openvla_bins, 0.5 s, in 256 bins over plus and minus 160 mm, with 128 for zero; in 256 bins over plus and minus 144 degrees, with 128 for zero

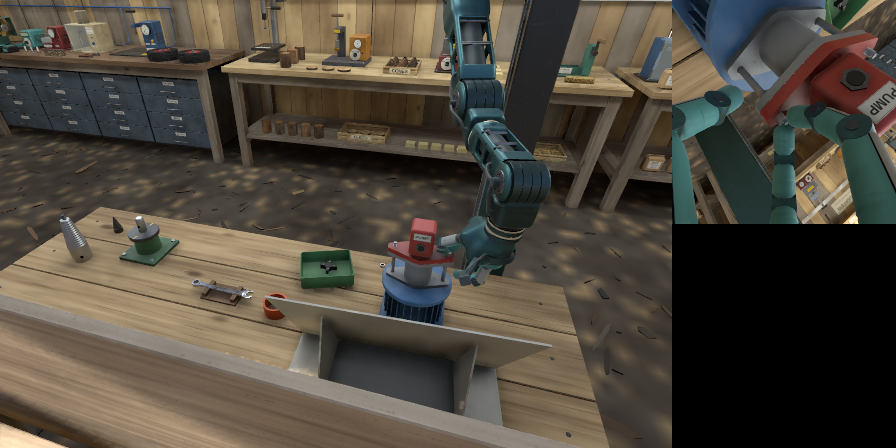R 239 58 775, -29 24 93, -31 -94 14, 30, tips 0 -47 153, 10 6 151, -10 6 151. Base. Camera 692, -1 -83 -56

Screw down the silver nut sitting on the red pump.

128 124 125 128 128 129 58 128 128 128 131 130 131 121 132 132 128 128 128
